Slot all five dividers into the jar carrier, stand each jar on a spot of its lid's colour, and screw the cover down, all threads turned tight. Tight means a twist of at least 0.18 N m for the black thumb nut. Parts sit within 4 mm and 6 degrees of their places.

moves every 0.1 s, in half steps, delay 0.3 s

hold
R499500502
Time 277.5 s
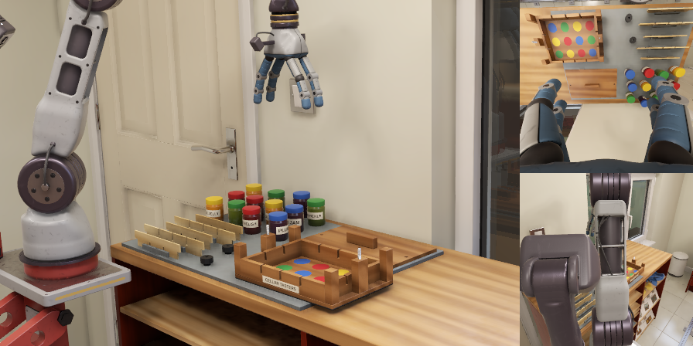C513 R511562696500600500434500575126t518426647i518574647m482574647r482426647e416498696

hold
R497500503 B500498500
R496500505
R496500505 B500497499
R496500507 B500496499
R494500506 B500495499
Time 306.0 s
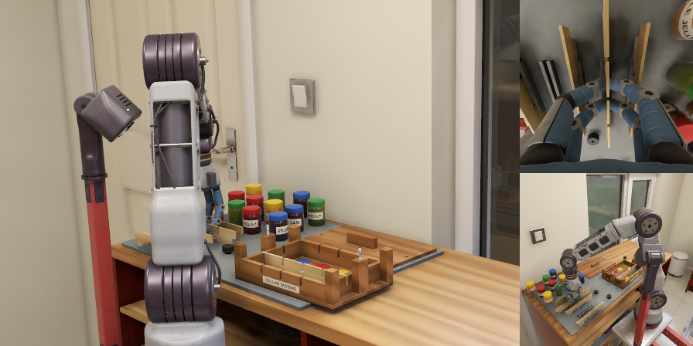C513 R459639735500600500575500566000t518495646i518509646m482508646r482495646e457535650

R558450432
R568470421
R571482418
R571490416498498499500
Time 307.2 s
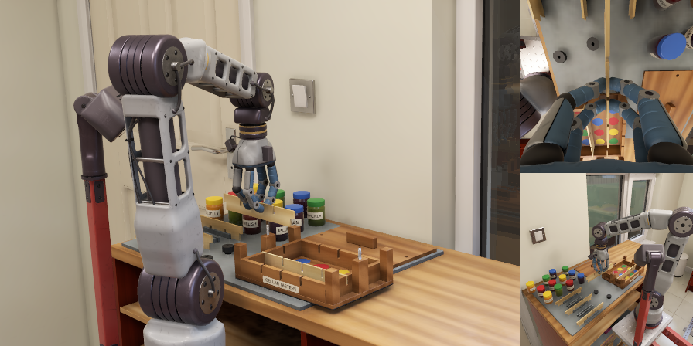C513 R494618694499600501574500567000t519496646i518509646m482508645r482495646e449533613

R571504416
R568512421499498497500
R560522431
R546530450
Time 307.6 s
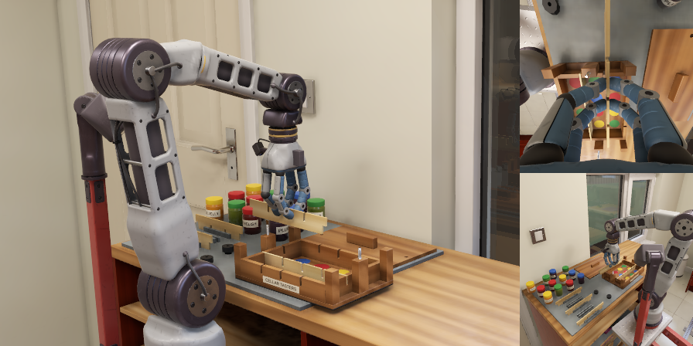C513 R509618676499600501574500568000t519496646i518509646m482508645r482495646e442534613

R532534466
R516532482
R507522492
R503512499t500526483i500462473r500537473
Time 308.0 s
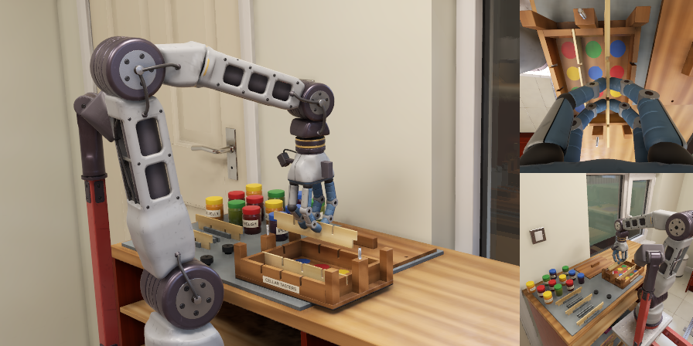C513 R520621662499600501573500568000t519496646i518509646m482508645r482495646e441534618

hold
R500500500
hold
hold
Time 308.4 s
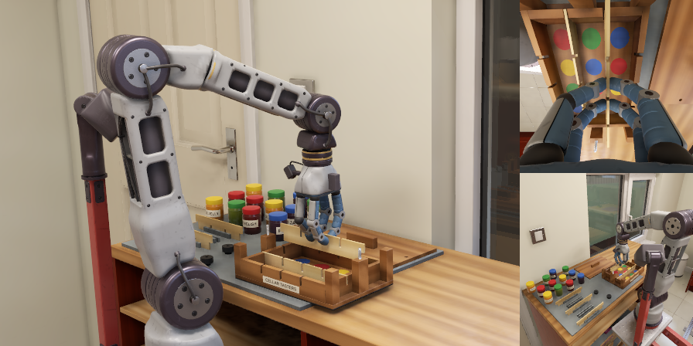C513 R524627659500600500573500568000t519496646i518509646m482508645r482495646e443533620

hold
R498502499
R497506497501498503500
R497510497503496503500
R497510497503498503500
R498510499
R501510498
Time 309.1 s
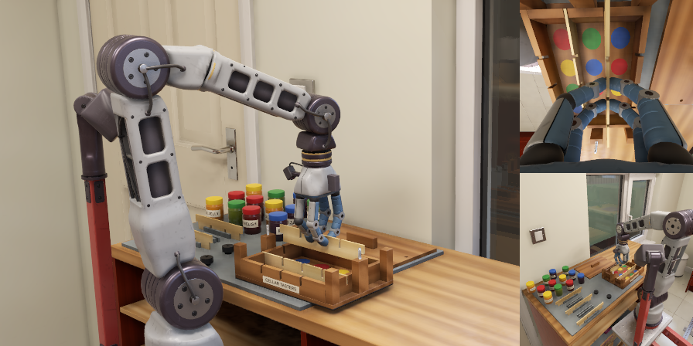C513 R523627659499600501573500569000t519496646i518509645m482508645r482495646e442533620

R504506495
R506502494
R503504497499500497500
R500508500497500497500
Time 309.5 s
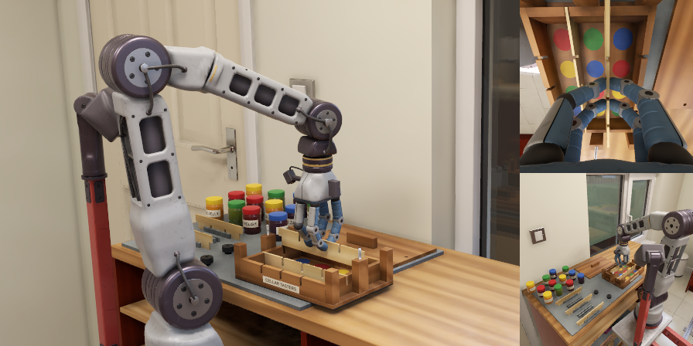C513 R523629658498600502572500569000t519496646i518509645m482508645r482495646e443533620

R499508502497500497500
R499508502
hold
hold
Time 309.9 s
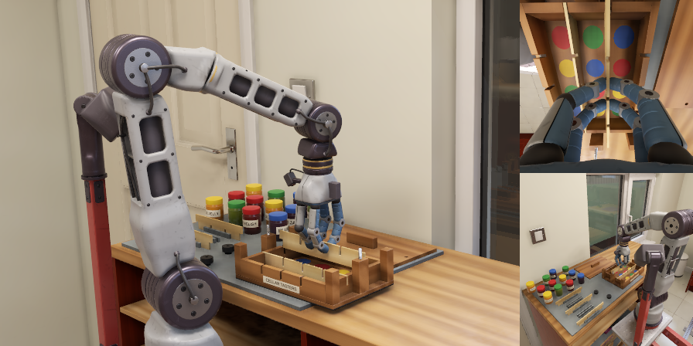C513 R523630658499600501572500569000t519496646i518509645m482508645r482495646e443533620

hold
R500502500
R500506500
R500510500
R500512500
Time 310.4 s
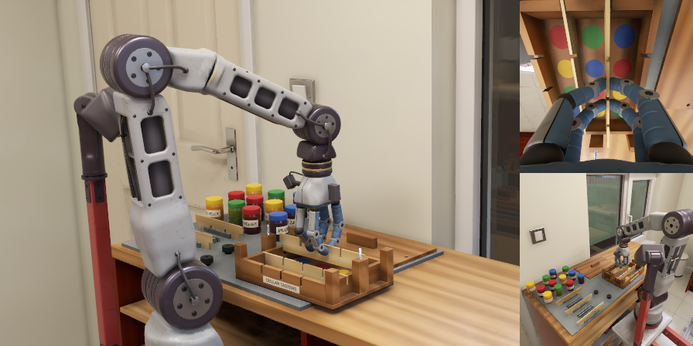C513 R523631658500600500572500569000t519496646i518509645m482508645r482495646e444533620

R499512502
R501508503
R503504503
R503504503
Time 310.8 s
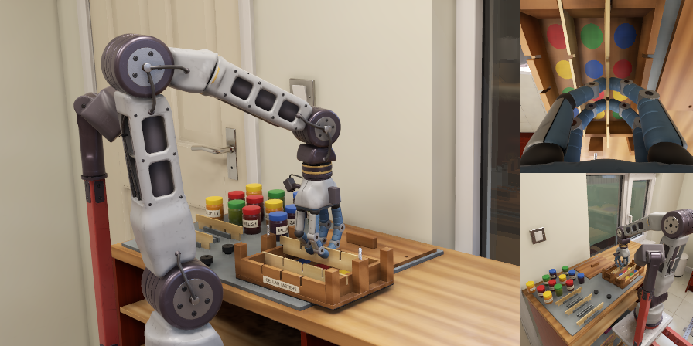C513 R523633658500600500572500569000t519496646i518509645m482508645r482495646e444533621

R503504503
R500504500
R499504497
hold
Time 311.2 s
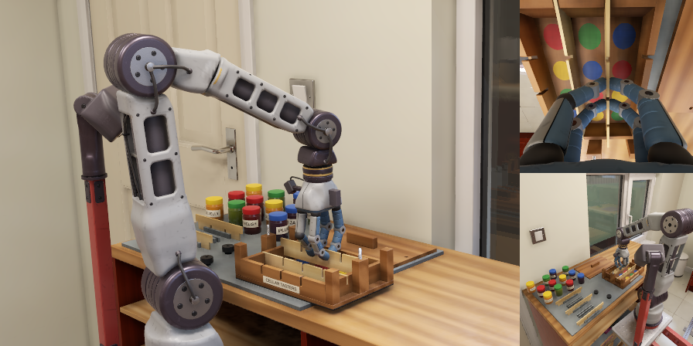C513 R524634659500600500572500569000t519496646i518509645m482508645r482495646e445533621

Rt500525484i500462472
R498500499
hold
R498502499
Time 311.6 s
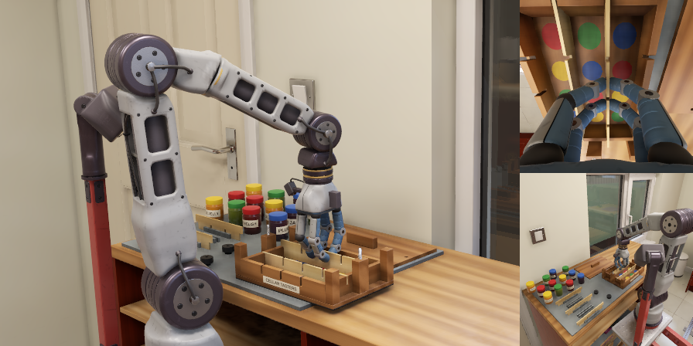C513 R524635658500600500572500569000t519496646i518509645m482508645r482495646e446533621

R500506500
R500510500
R500512500
R500512500
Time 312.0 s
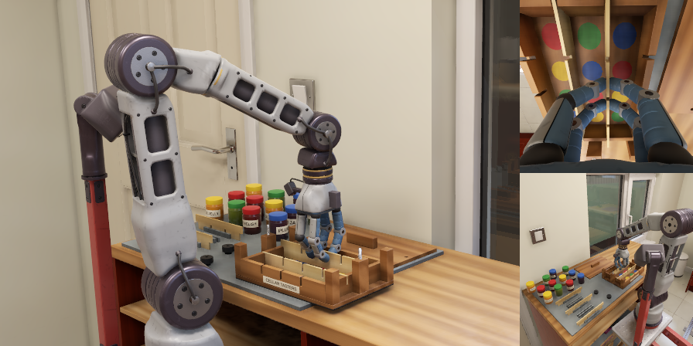C513 R524635658500600501572500569000t519496646i518509645m482508645r482495646e445533621

R500512500
R500510500
hold
hold
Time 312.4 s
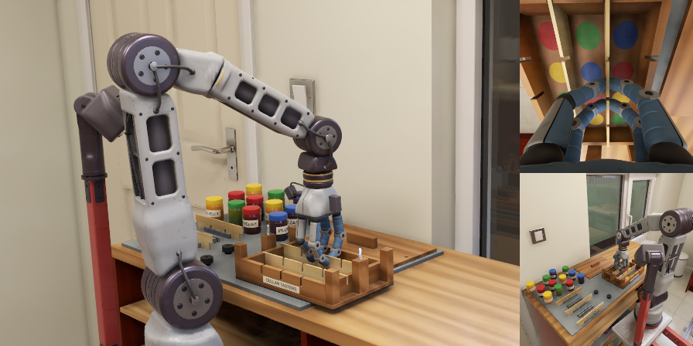C513 R524638659500600500572500569000t519495646i518509645m482508645r482495646e447533622

Rt500516491i500475485m500475486r500524486
R500502500t500503499i500495498m500495498r500505498
R500500500t500499500i500500501m500500501r500500501
Ri500501500m500501500r500500499
Rt500500499r500500499
Rt500500499i500500499m500500499r500500499
R500498500t500496499i500503499m500503499r500497499
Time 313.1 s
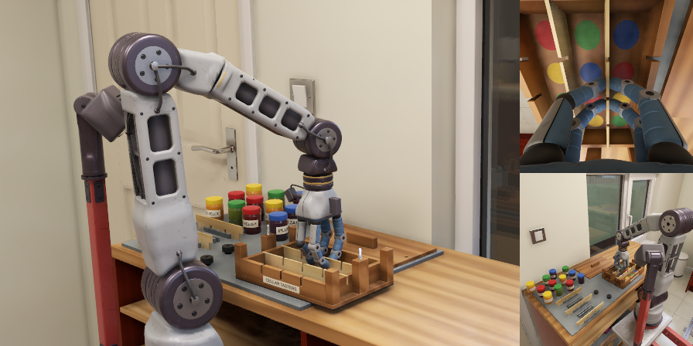C513 R524638659500600500572500569001t519493646i518510646m482510646r482493647e447533622

R498492499t500490500i500509500m500509500r500490500
R495474503t500487501i500513501m500513501r500486501
R487452508t500490501i500510501m500510501r500489501
R468436521i500504501m500504501
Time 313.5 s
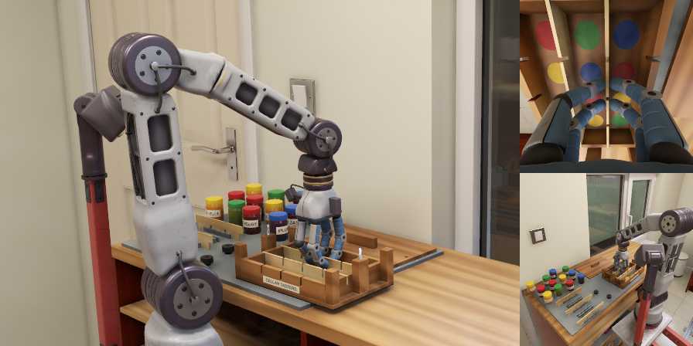C513 R524638659500600500572500569006t519491645i518512645m482512645r482491645e447533622

R444434537i500499500
R426448547i500499500m500499500
R418464553500502500500i500499500
R413478556
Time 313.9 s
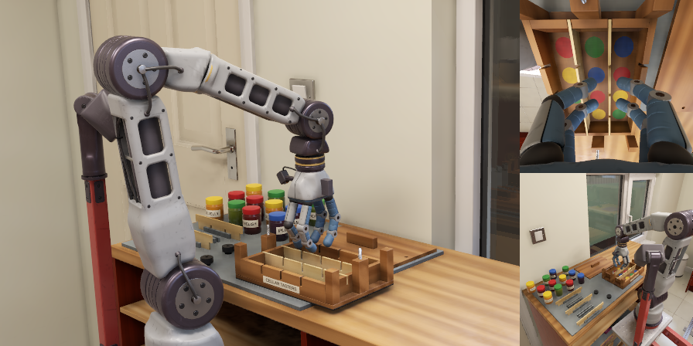C513 R518627662500600500572500569028t519479646i518523647m482522647r482479646e441534618

R410488557
R410496557
R409500559
R408504558501502503500
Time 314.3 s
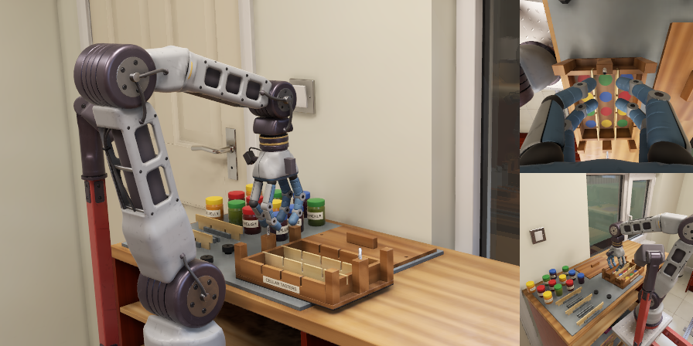C513 R501620673501600500573499569027t519479646i518522647m482522647r482478646e437536607

R408508558
R409510559
R409512559501502503500
R409512559
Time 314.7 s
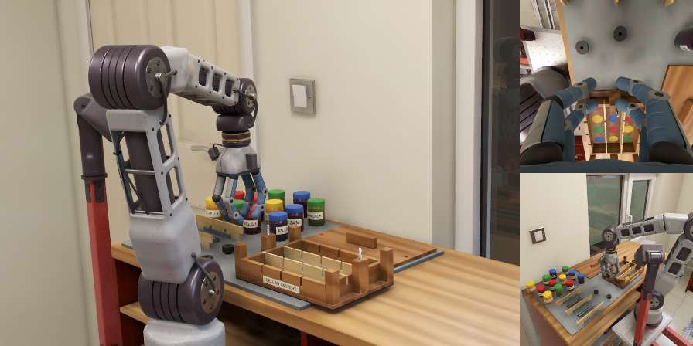C513 R481620686501600500573499568027t519479646i518522647m482522647r482478646e444536600

R409512561
R409512561
R409512559501502503500
R409512559
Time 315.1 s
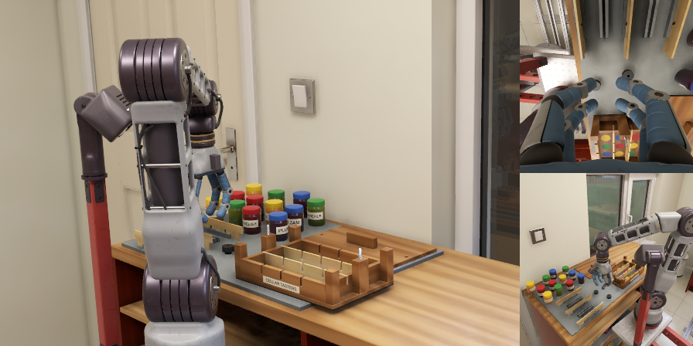C513 R462622698501600500574499567027t519479646i518522647m482522647r482478646e454534605

R411516560
R418520553
R428526548
R444532537501502503500
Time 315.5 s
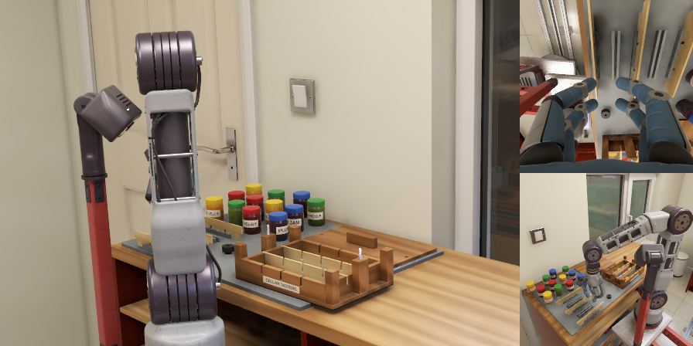C513 R445624709501600500575499567027t519479646i518522647m482522647r482478646e457533619

R462534526
R481528515
R492520506
R498510499
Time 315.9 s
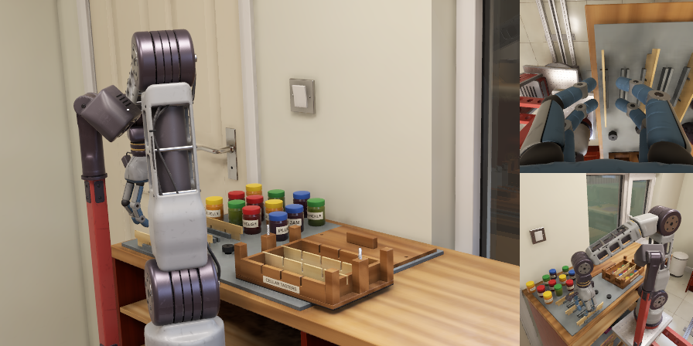C513 R429630719501600500575500566027t519479646i518522647m482522647r482478646e454533634

R500504500
hold
hold
hold
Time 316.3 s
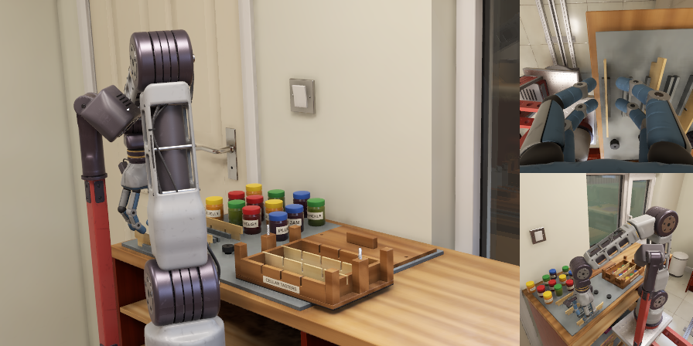C513 R427634721500600500575500566027t519479646i518522647m482522647r482478646e453533637

R504504493t500503500i500497500m500496500r500503500
R510508489t500504500i500495500m500495500r500505500
R509514490t500504500i500495500m500495500
R504518495t500504500i500495500m500495500r500505500
R501524498t500504500i500495500m500495500r500505500
R501526498t500504500i500495500m500495500r500505500
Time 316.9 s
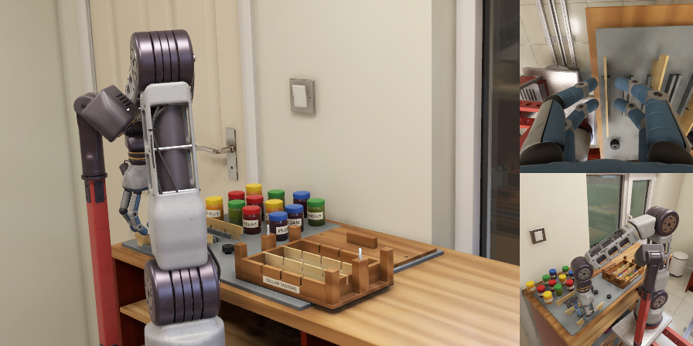C513 R428634720500600500575500566024t519480646i518520647m482520647r482480646e453533636

R502518501t500504500i500495500m500495500r500505500
R500510500t500504500i500495500m500495500r500505500
Rt500504500i500495500m500495500r500505500
Rt500504500i500495500m500495500r500505500
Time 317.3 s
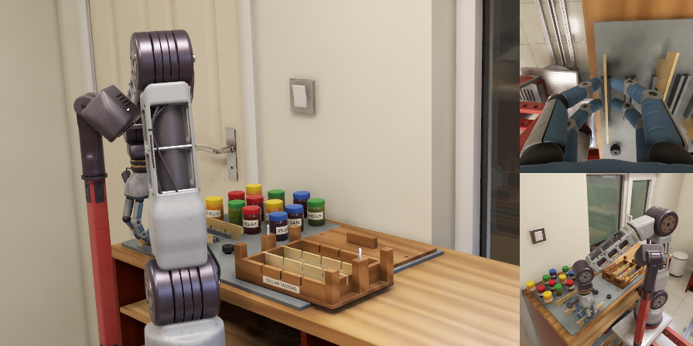C513 R429639719500600500575500566013t519486646i518514647m482514647r482486647e453533638

Rt500504500i500495500m500495500r500502500
Rt500505498i500492496m500491496r500508496
Rt500515491i500476486m500476486r500524486
Rt500525484i500464474m500464474r500537474
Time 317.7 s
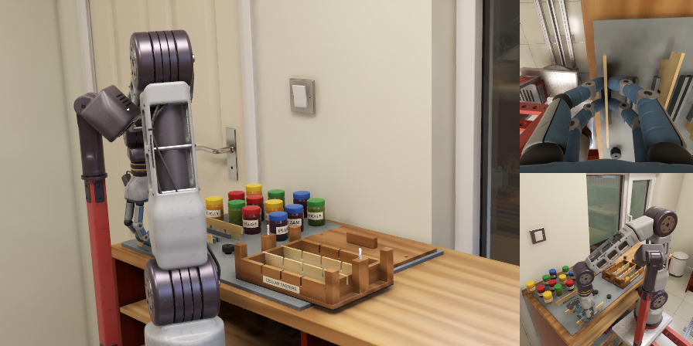C513 R429641719500600500575500566002t519491647i518509647m482509647r482491647e452533638

R500496500t500527482i500462472m500462471r500539471
R500480500t500526483
R503458499r500538473
R511430493500494500500
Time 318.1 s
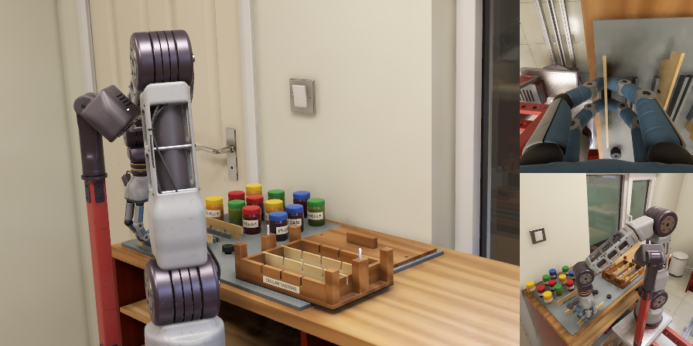C513 R429641719500600500575500566000t519492646i518506646m482506646r482492646e452533638

R523410482500488500500
R544418462500478500500
R567440444498468499500
R580458433498462499500
